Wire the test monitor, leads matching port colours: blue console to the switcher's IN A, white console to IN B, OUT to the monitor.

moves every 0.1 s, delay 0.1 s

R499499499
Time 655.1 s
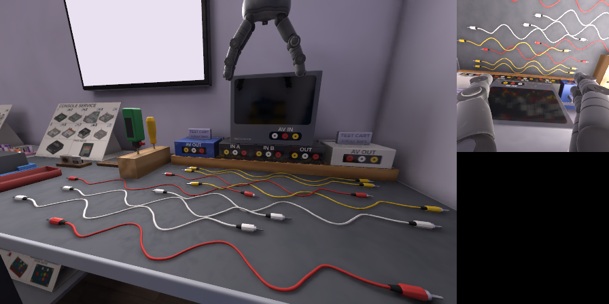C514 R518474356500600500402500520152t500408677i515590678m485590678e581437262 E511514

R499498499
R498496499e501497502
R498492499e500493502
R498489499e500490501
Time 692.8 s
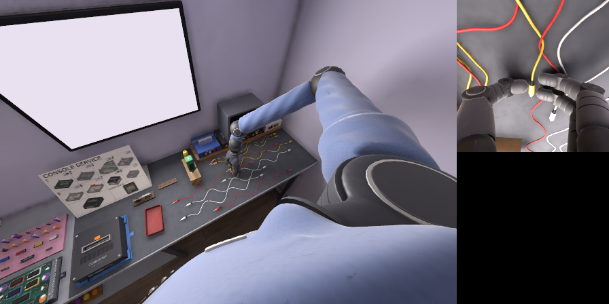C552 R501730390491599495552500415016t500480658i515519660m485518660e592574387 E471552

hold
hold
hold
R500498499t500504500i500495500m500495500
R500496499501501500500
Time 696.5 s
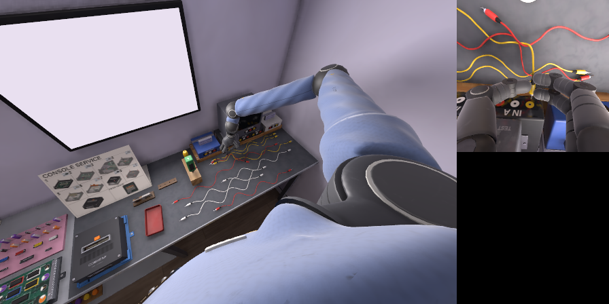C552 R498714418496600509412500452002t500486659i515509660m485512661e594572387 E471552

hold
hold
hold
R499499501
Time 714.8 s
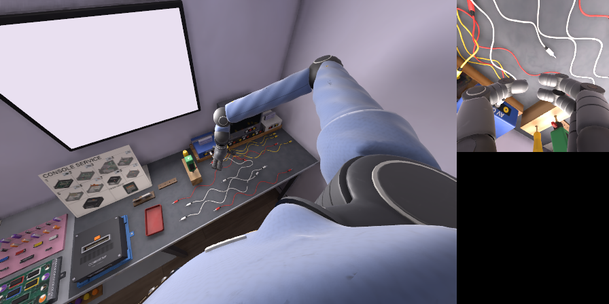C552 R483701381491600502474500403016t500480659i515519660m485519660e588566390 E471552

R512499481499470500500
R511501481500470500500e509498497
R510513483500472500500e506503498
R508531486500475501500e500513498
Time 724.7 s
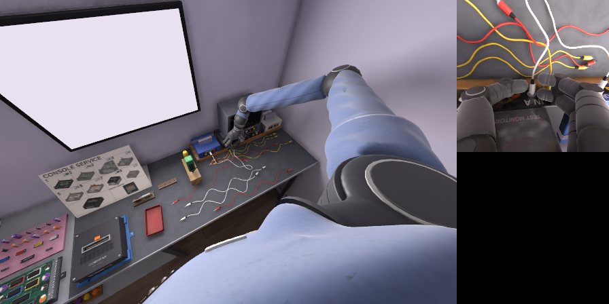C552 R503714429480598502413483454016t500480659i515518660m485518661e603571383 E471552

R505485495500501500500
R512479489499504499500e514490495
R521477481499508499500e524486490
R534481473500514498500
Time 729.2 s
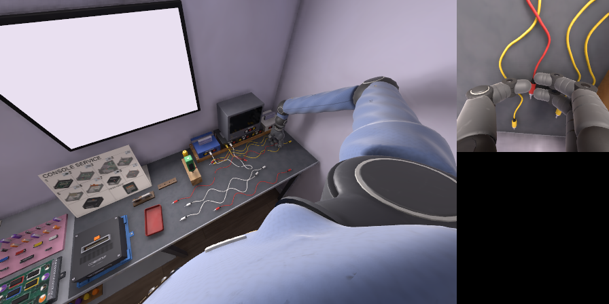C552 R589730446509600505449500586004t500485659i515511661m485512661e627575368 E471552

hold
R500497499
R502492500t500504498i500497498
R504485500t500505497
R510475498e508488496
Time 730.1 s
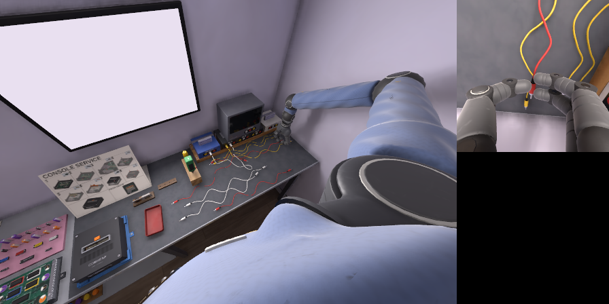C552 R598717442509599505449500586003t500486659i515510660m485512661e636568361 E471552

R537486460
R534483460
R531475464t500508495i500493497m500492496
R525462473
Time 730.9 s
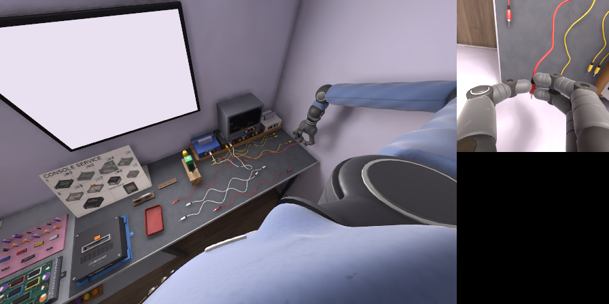C552 R620689420508599506448499586003t500486659i515510660m485512661e663555331 E471552

R500443504t500511493m500489494
R500443504
R500446503t500512493i500491495
R500465501499500499500
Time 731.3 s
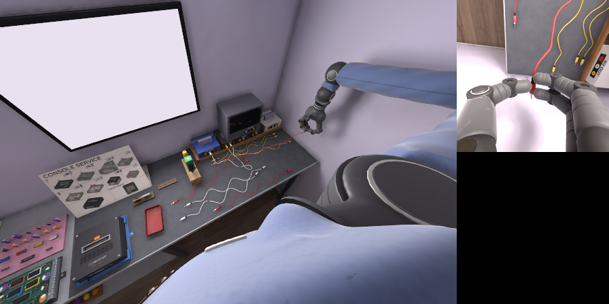C552 R621665422508599506448499586002t500486659i515510660m485512661e666552325 E471552

R499483501t500513492i500490494m500488493
R498493501
R498495500e498504504
R499494499t500514491i500489493m500486492e499503502
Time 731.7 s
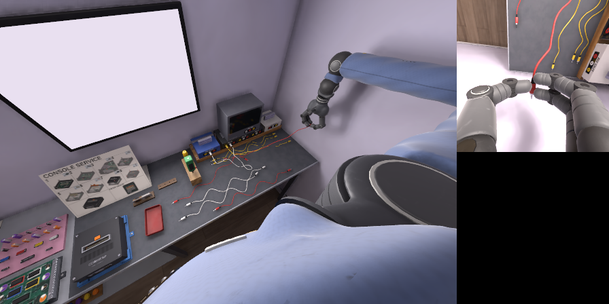C552 R621658422509599506448500586002t500486659i515510660m485512661e666551325 E471552

R500493498e499502502
R500493499
R499494499t500515490i500488492m500485491
R499494499
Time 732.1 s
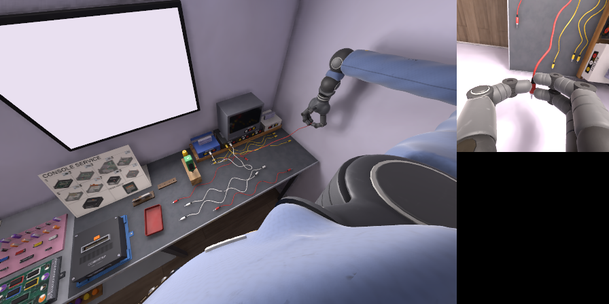C552 R621655422509599505448500586002t500486659i515510660m485512661e666551325 E471552

R499494499t500516489i500487492
R499494499
R500493499
R500493498t500517488i500486491m500484490
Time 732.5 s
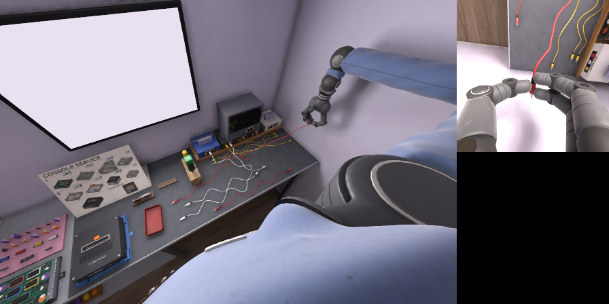C552 R621653423509599505448500586002t500486659i515510660m485513661e666551325 E471552

R500494498
R500494499
R500493499e499495501
R500493499
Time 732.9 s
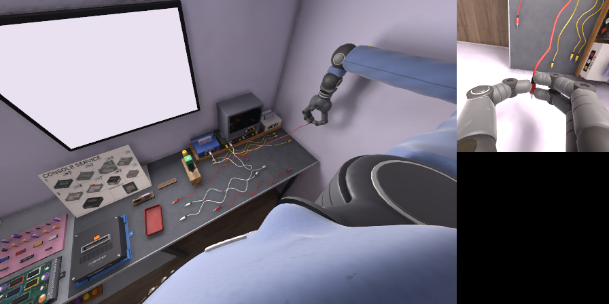C552 R621651423509599505448500586002t500486659i515510660m485513661e666551325 E471552

R499493499
R499493499
R499493499
R500494498
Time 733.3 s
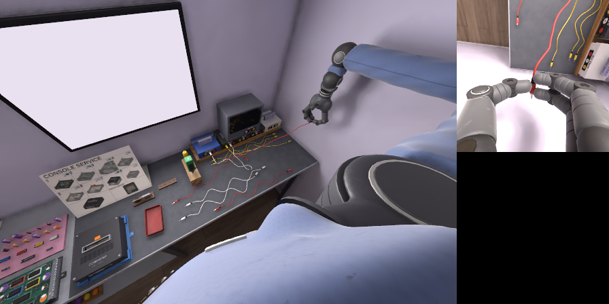C552 R621650423509599505448500586002t500486659i515510660m485513661e666550325 E471552

R500493499
R500493499
R499494499
R499494499
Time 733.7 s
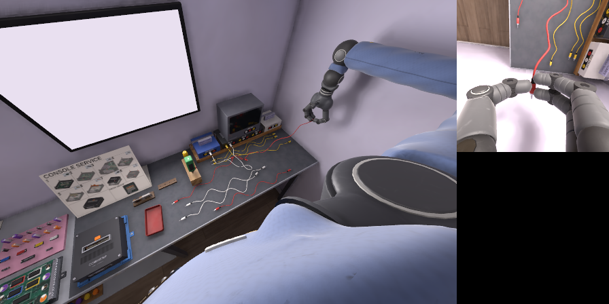C552 R621649423509599505448500586002t500486659i515510660m485513661e666548325 E471552

R499492499
R499490499
R499490499
R499489499e497486502
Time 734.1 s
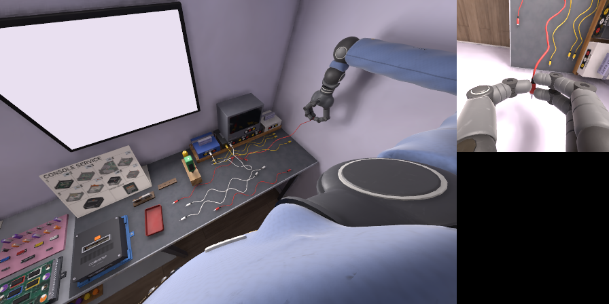C552 R621646423509599505449500586002t500486659i515510660m485513661e666546325 E471552

R500489499e497486503
R499487499e497486503
R498485500501499500500e498486501
R498485500e498488501
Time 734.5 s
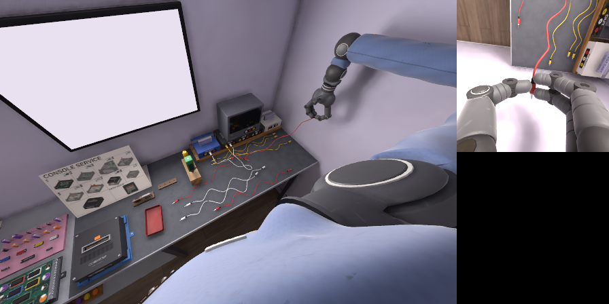C552 R621643423509599505449500586002t500486659i515510660m485513661e666541325 E471552

R499487499e497492503
R499488499500500500500e499494501
R499490499e499495501
R500490499e498494502
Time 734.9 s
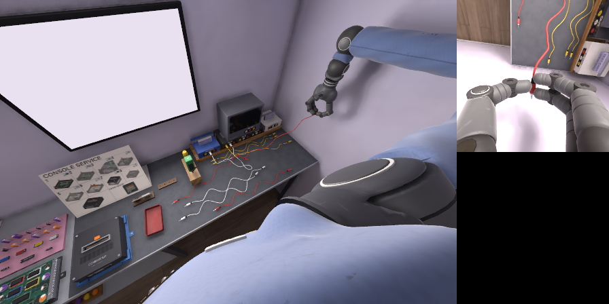C552 R621638424509599506448500585002t500486659i515510660m485513661e665536325 E471552

R500490499e498495502
R500483499e498490501
R500469500e495478502
R500458501e493465500
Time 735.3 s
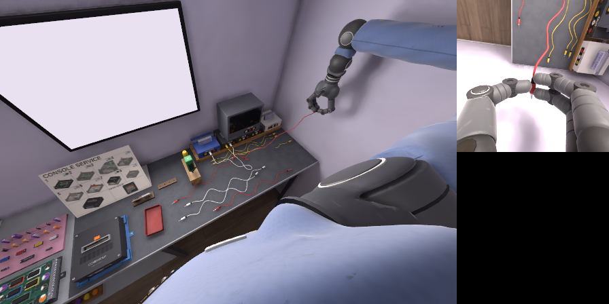C552 R622632424509599505448500586002t500486659i515510660m485513661e664531325 E471552

R499455501e488451500
R499456501e483441499
R499472501e484453500
R499493501e490477502
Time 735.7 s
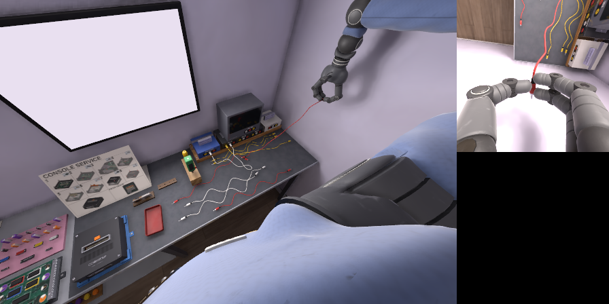C552 R622615426509599506448500586002t500486659i515510660m485513661e660509324 E471552

R501505500e496496503
hold
hold
hold
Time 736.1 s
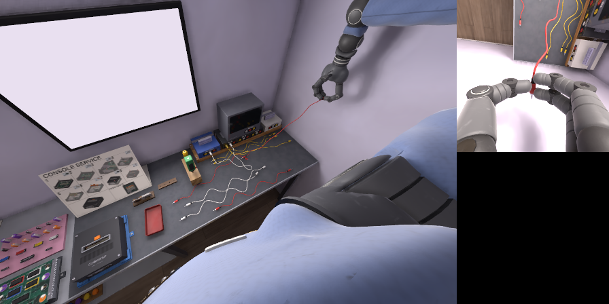C552 R623616426509599505448500586002t500486659i515510660m485513661e657502324 E471552

hold
hold
R499498498
R499498497
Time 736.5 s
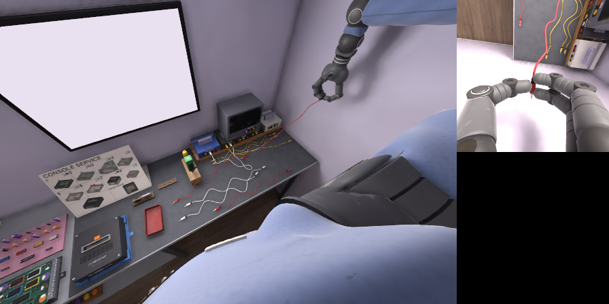C552 R622615426509599506448500586002t500486659i515510660m485513661e657502324 E471552

hold
hold
hold
R502492493e496488498
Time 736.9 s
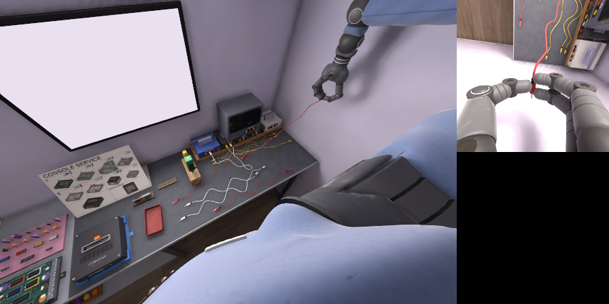C552 R622615426509599506448500586002t500486659i515510660m485513661e657502324 E471552

R506485488e492471491
R509478483e489460485
R511474480e491463481
R512472479e497476479
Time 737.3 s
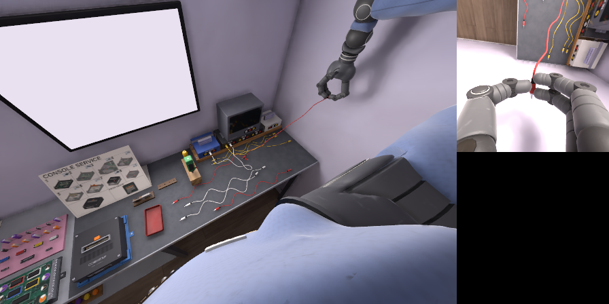C552 R625609420509599506448500586002t500486659i515510660m485513661e654490319 E471552

R513473479
R514474480
R513474481
R512474480
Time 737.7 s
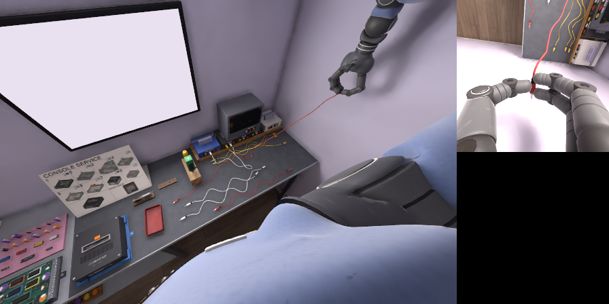C552 R631598413509599506448499585002t500486659i515510660m485513661e654480307 E471552

R511475480
R509479484
R506484488
R503491493
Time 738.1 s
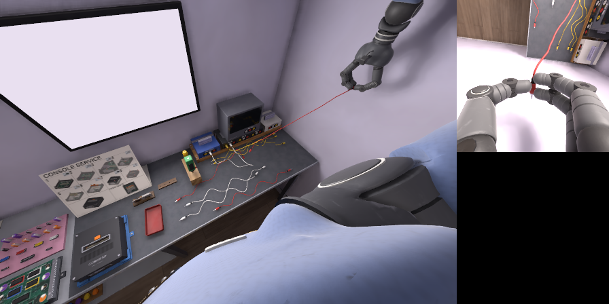C552 R635589406509599506448499585002t500486659i515510660m485513661e654474297 E471552

hold
hold
hold
hold
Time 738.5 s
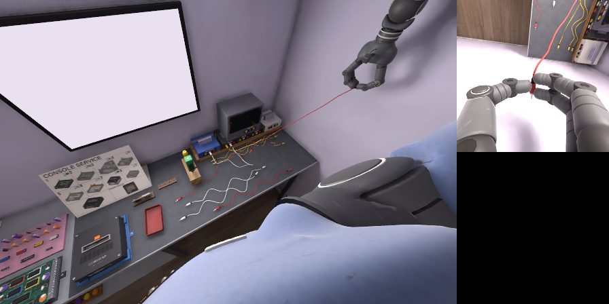C552 R636588405509599506448500585002t500486659i515510660m485513661e654473296 E471552

hold
hold
hold
hold
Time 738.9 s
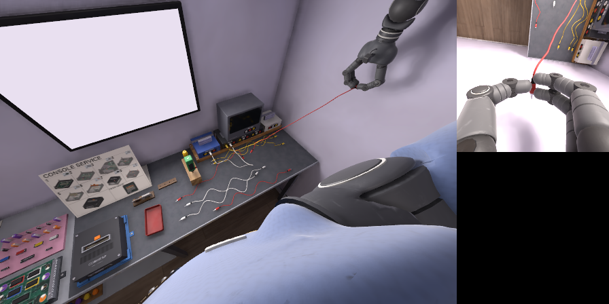C552 R636588405509599506448500585002t500486659i515510660m485513661e654473296 E471552

hold
hold
hold
hold
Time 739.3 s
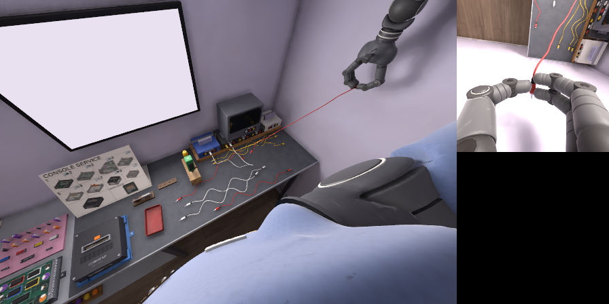C552 R636588405509599506448500585002t500486659i515510660m485513661e654473296 E471552

R496507502
R493517507
R490528512
R488536516
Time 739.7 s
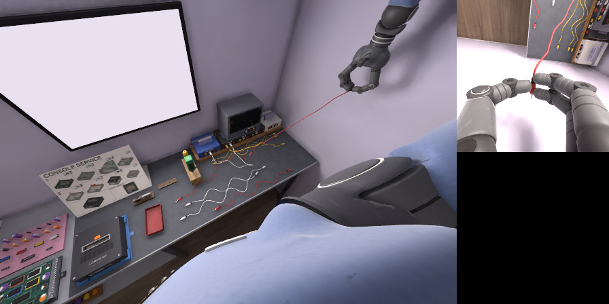C552 R634593408509599506448500585002t500486659i515510660m485513661e654476299 E471552

R486542518e502527534
R485545518
R484545515
R484547512
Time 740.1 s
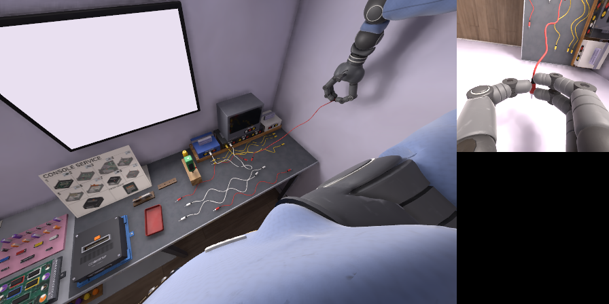C552 R629613416509600505448501586002t500486659i515510660m485513661e655486312 E471552

R485548507
R486549502
R486549496e504534518
R486550491
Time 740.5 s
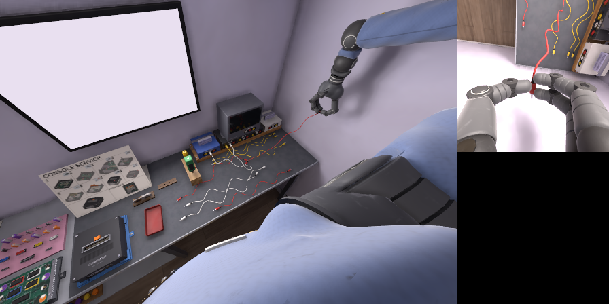C552 R622635419509599505448500586002t500486659i515510660m485513661e657501323 E471552

R487549488
R487548486
R487549486
R488549487
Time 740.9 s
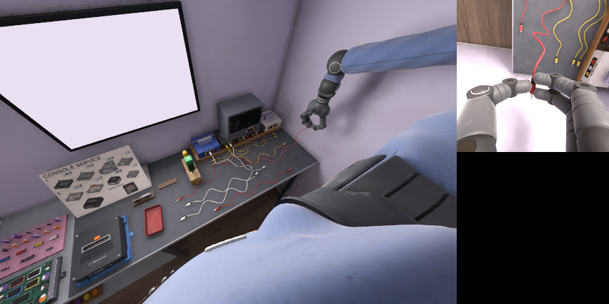C552 R617657414509599505448500586002t500486659i515510660m485513661e659515328 E471552

R489544489
R489538489
R491528491
R494519493
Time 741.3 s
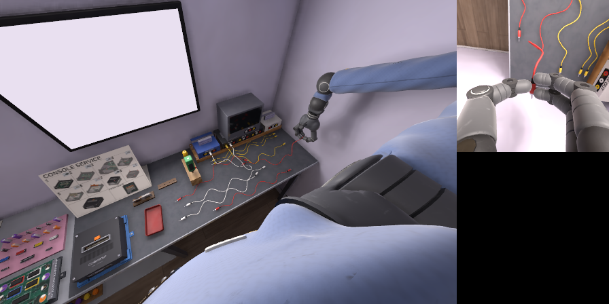C552 R612676410509599505448500586002t500486659i515510660m485513661e661532331 E471552

R497508496
hold
hold
hold
R500499499
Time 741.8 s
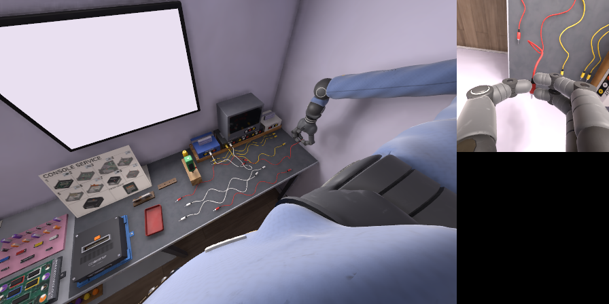C552 R611680409509599505448500586002t500486659i515510660m485513661e662538331 E471552

hold
R500499499
R500499500
hold
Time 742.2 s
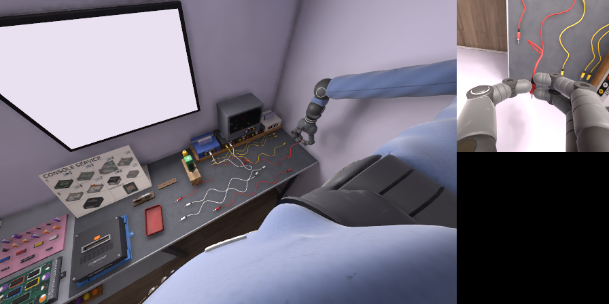C552 R611681409509599505448500586002t500486659i515510660m485513661e662538331 E471552

hold
hold
R503507502
R506517508
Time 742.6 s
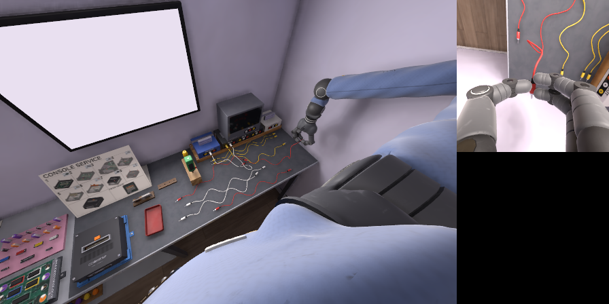C552 R612681410509599506448500586002t500486659i515510660m485513661e662539331 E471552

R510528513500501500500
R513536518500502500500
R515544520500502500500
R516547522501502499500
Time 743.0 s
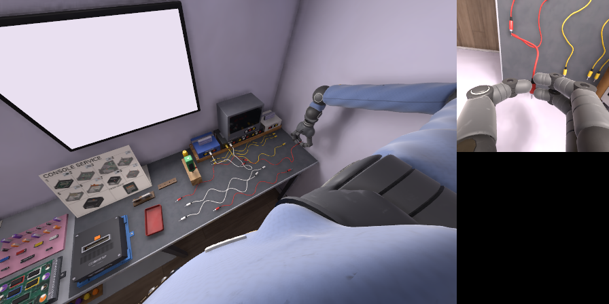C552 R617695417508600504450500587002t500487659i515510660m485513661e663556331 E471552

R516549522501502499500
R515550522501502499500
R512545518501502499500
R509539513
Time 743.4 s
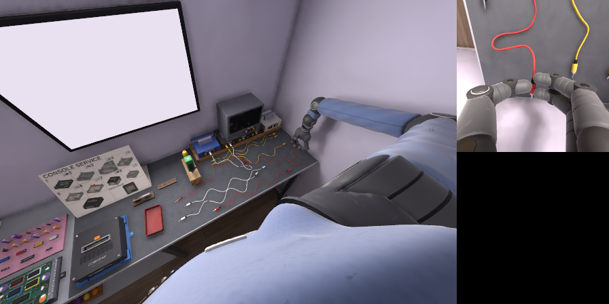C552 R623718426508600503453501588002t500487659i515510660m485513661e658585331 E471552

R505528506
R501518501
R500507500
hold
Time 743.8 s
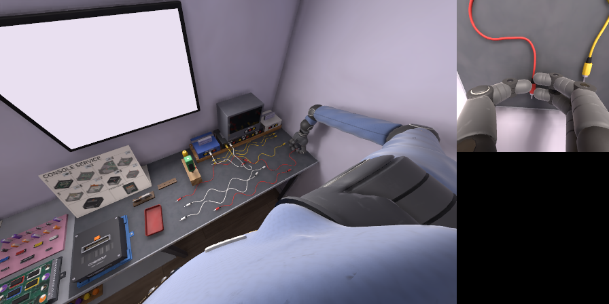C552 R625729429508600504453501588002t500487659i515510660m485513661e653597332 E471552

R500499498
hold
Rt500515491i500488493m500485492
R499498499501501500500t500506497i500495497m500494497
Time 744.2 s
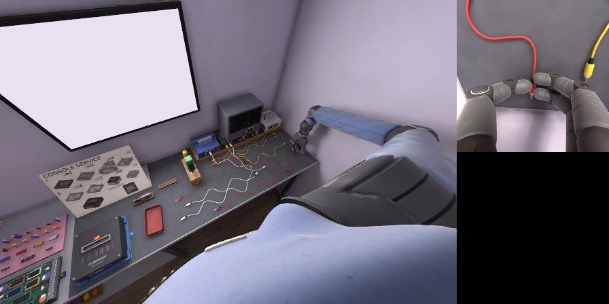C552 R626730429509600504453500588002t500486659i515510660m485513661e653598332 E471552

Rt500499500i500501500m500501500
R500497499501500500500t500498500i500502500m500502500
R500496499t500496500i500504500m500504500
R500496499t500495500i500506500m500505500
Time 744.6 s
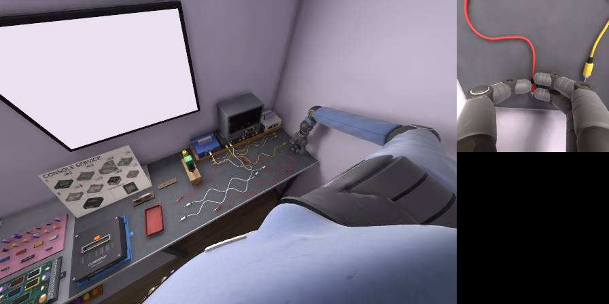C552 R626730429509599505454499589004t500485659i515511661m485514661e653597332 E471552

R499496498t500495500i500507500m500505500
R499496498m500503499
hold
hold
